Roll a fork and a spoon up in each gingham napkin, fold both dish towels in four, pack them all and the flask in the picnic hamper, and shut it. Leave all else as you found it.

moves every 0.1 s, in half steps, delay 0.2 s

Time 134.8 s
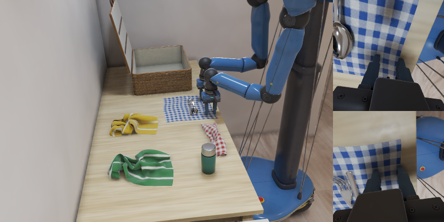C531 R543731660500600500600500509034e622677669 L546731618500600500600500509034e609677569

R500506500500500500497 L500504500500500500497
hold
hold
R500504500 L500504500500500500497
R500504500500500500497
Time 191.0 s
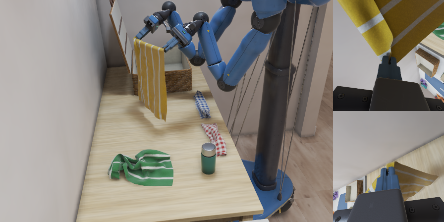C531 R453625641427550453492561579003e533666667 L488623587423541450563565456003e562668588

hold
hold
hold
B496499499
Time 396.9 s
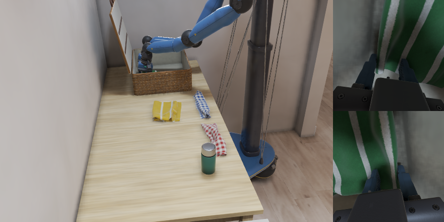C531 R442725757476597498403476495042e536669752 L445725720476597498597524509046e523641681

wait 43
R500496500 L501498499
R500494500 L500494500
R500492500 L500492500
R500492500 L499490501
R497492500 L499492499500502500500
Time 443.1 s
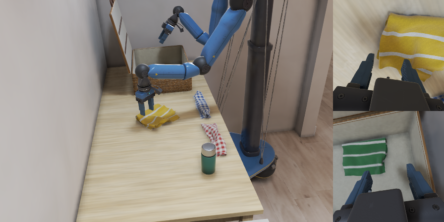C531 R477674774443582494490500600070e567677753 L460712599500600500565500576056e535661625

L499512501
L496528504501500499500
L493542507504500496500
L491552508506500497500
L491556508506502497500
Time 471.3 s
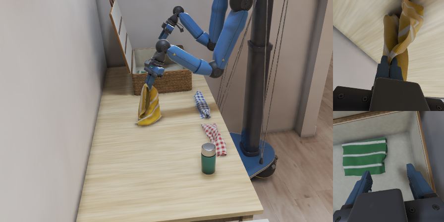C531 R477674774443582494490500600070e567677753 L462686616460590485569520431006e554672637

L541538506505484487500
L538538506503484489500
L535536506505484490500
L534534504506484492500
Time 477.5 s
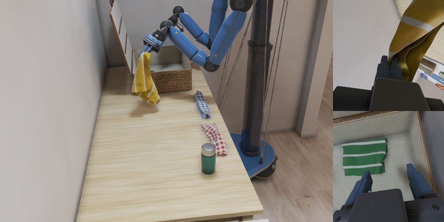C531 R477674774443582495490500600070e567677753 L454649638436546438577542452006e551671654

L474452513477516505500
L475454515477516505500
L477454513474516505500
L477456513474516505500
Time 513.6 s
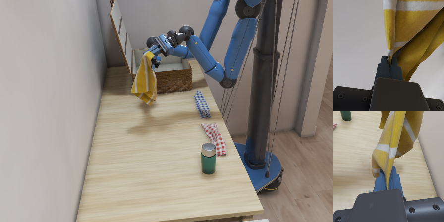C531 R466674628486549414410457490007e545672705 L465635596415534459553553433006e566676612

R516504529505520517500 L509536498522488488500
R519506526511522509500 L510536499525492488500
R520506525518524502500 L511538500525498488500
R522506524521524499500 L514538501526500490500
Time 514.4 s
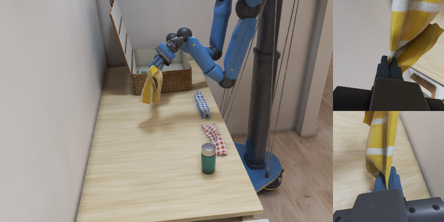C531 R474676639455561435416446507007e563677710 L469651597426560469567562458006e565676611

R529500522521522499500 L525540507526500490500
R532498523521522499500 L528540507526500490500
R533498521521524499500 L528540507527500488500
R535498520521524499500 L531540507527500488500
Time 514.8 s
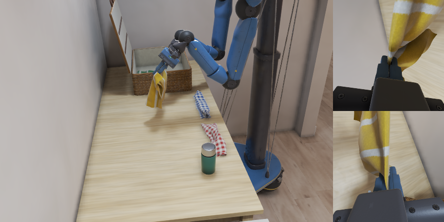C531 R481676645444571457418445514007e568677710 L476661599432571484572563472006e571677609

R535496520520524498500 L531538507526502490500
R535494520520522498500 L528536507524502491500
R531492515518518499500 L527532505523500492500
R526494511514514498500 L522526504516500494500
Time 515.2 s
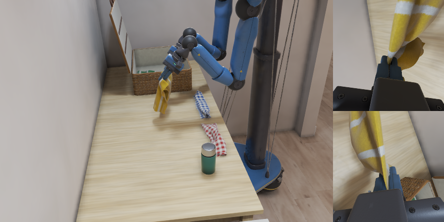C531 R489675650439576479421442520007e569677709 L482670601437578499577562484006e578677608

R519496509510512499500 L517518504512500495500
R510498505 L508510503
hold
L500500500500500500500
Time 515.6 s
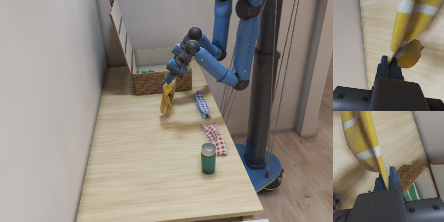C531 R493674652438578490422441522007e569677707 L486674601440580507579560490006e581678608

hold
hold
hold
hold
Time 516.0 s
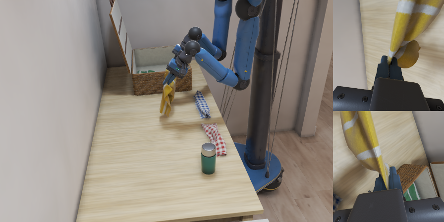C531 R493674652438578490422441522007e568677707 L486674602440580507579560490006e582678608

hold
hold
hold
hold
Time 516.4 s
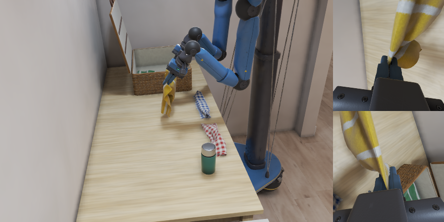C531 R493674652438578490422441522007e568677707 L486674602440580507579560490006e582678608

hold
hold
hold
hold
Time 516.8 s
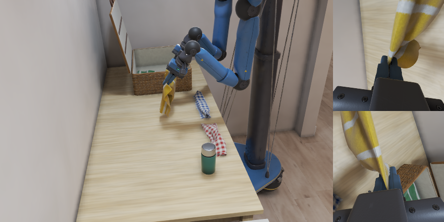C531 R493674651438578490422441522007e568677707 L486674602440580507579560490006e582678608

hold
hold
hold
hold
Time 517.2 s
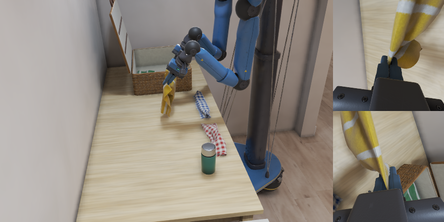C531 R493674652438578490422441522007e568677707 L486674602440580507579560490006e582678608

hold
hold
hold
hold
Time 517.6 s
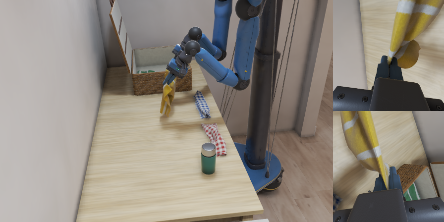C531 R493674652438578490422441522007e568677707 L486674602440580507579560490006e582678608

hold
hold
hold
hold
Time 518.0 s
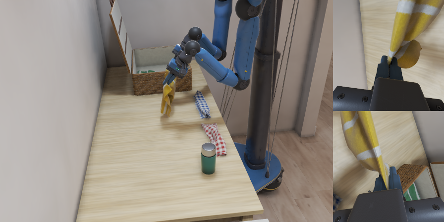C531 R493674652438578490422441522007e568677707 L486674602440580507579560490006e582678608

hold
hold
hold
hold
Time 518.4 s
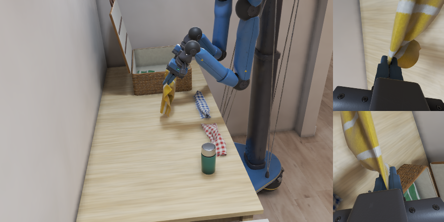C531 R493674652438578490422441522007e568677707 L486674602440580507579560490006e582678608

hold
R523502498496500498500 L521502497500500497500
R545506496492500497500 L544506492500500494500
R558512495486498497500 L556514490500500494500
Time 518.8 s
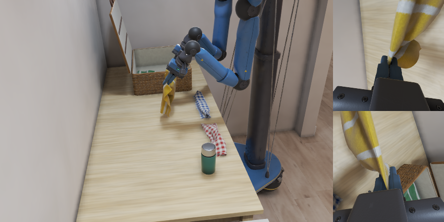C531 R495674651439578489422442523007e569677708 L487674601441580507580560490006e583678608

R558522495482498495500 L557522491500500494500
R543532496482498495500 L541532492499500493500
R523538498485498492500 L521540494498500491500
R503548500493496490500 L500550497498498489500
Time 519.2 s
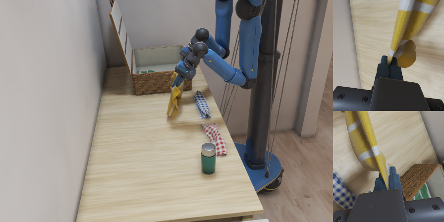C531 R505678650441578481420447528007e575678714 L498678600444583508582556490006e591678610

R487554504500496489500 L485556498498498489500
R474552505505496487500 L472552499498500489500
R467546506508496488500 L465546500498500489500
R460542507508496488500 L459542503499500490500
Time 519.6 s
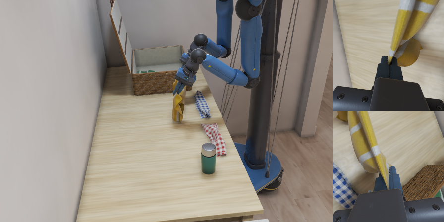C531 R505689650447582477416453528007e579678720 L498689600451587506586549490006e595677611

R456542508508496488500 L455542504499500490500
R454540509508496488500 L455542504498500489500
R456540508508496488500 L455542504499500487500
R459542508509496486500 L456540502499498487500
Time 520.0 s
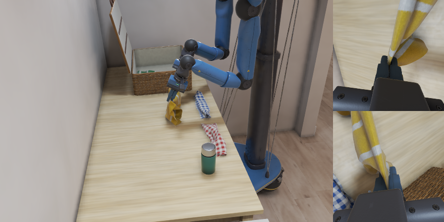C531 R495699651457588482411461522007e573678713 L487700601460591505591541489006e584678608

R460542507510498488500 L457540504498498489500
R460540507510498488500 L459542505498500489500
R459540505509498486500 L460542504498500489500
R459540505509498486500 L459540505498500489500
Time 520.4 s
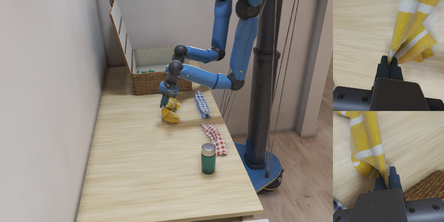C531 R487708652465593487407467518007e567677709 L479708602467594504594533489006e575677607

R459540505509498486500 L459540505499500487500
R460540507509498486500 L460540504499500487500
R462540505510498488500 L462538505498500489500
R464536506510500488500 L464534506499500490500
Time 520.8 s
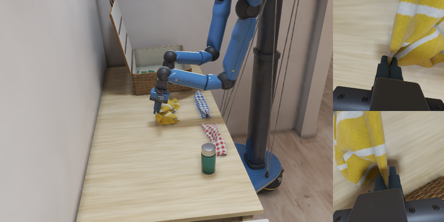C531 R478717653476597493404477514007e558675703 L470717603477597503597523489006e564675607

R469530504509500489500 L469530504499500490500
R474524502506500492500 L476524503499500493500
R480518502506500495500 L481518503499500496500
R490508501 L490508501
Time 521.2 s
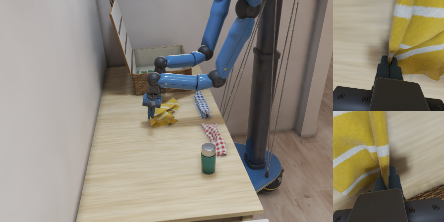C531 R470725654485599500402485512007e547671698 L462725604485599502598515488006e552671607

L497500500
hold
hold
hold
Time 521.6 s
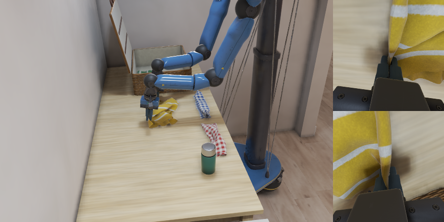C531 R468727655486599502402486512007e544670696 L461727604486599502598514488006e548670607

R500500500
L500500500500500500540
hold
hold
hold
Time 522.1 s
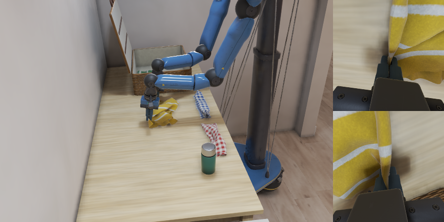C531 R468727655486599502402486512007e544670696 L461727604486599502598514488006e549670607

hold
hold
hold
L497494500
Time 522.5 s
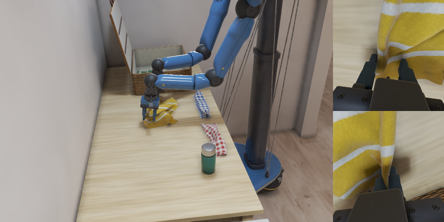C531 R468727655486599502402486512007e544670696 L461727604486599502598514488046e549670607

L497490500
L497488500
L500490500
L500494500
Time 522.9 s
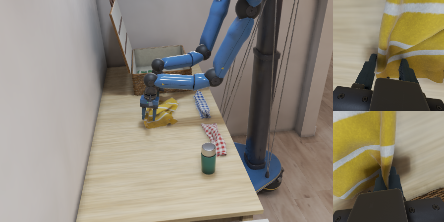C531 R468727655486599502402486512007e544670696 L460725604486599502598514488046e548670607

L500498500
hold
hold
L499478496499500496500
L499454490498500489500
